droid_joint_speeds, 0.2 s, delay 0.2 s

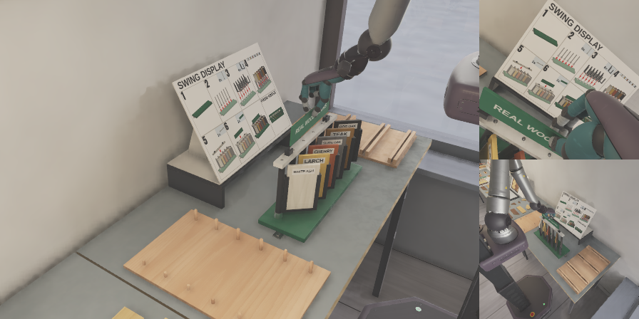R joints -41 42 -20 130 9 -28 20, 456 131 266, 7 2 -100, 100 2 7, 0, tips 14 39 124, 23 53 126, 6 53 125, -10 43 56, -22 42 51. Torso joints 956. Base. Camera 31 1121 773, 47 -71 -53, -83 -56 1

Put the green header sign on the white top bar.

[0.01, 0.00, 0.00, 0.00, -0.01, 0.00, 0.00, 1.00, 0.000, 0.000, 0.000, 0.000, 0.000, 0.000, 0.000, 0.000, 0.000, 0.000, 0.000, 0.000, 0.000, 0.000, 0.000, 0.000, 0.000, 0.000, 0.00]
